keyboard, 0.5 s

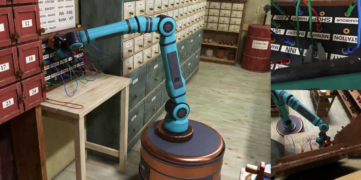R -463 470 1701, -60 61 52, -39 34 -86, 13. Camera 678, 1 36 93, 100 -4 0

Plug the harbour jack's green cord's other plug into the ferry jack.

> d4 f1 s2 z14
